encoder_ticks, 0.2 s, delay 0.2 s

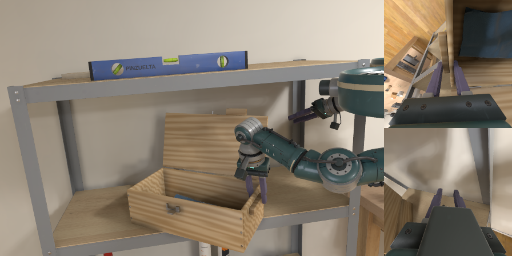R joints 66 60 -57 119 -152 69 -83, 505 -251 235, 91 -6 -40, -29 -79 -54, 29. L joints 69 25 -34 53 61 -105 -66, 459 203 100, 4 -30 -95, 99 16 0, 25. Torso joints 725. Camera 121 933 510, 59 -77 -23, -80 -60 -7
2794,2735,1396,3400,322,2831,1108,29,2835,2333,1663,2652,2742,854,1296,25,725

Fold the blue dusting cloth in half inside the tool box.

2794,2735,1396,3400,322,2830,1108,29,2830,2338,1665,2666,2739,859,1312,46,725
